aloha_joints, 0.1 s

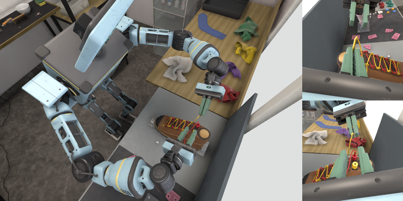R joints 106 27 -50 66 128 -67 -80, 659 -67 272, 5 98 -20, 94 2 33, 24. L joints 118 30 -69 72 125 -55 -75, 666 39 267, 17 -90 -40, -91 1 -41, 3. Torso joints 307. Base. Camera 652 -301 876, -29 40 -87, 84 54 -4
[2.061, 0.520, -1.207, 1.250, 2.185, -0.963, -1.310, 0.03, 1.854, 0.478, -0.877, 1.157, 2.230, -1.161, -1.405, 0.22, 0.307, 0.000, 0.000, 0.000]

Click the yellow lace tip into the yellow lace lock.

[1.984, 0.438, -1.166, 1.188, 2.240, -0.929, -1.361, 0.00, 1.853, 0.461, -0.883, 1.157, 2.221, -1.145, -1.401, 0.22, 0.308, 0.000, 0.000, 0.000]
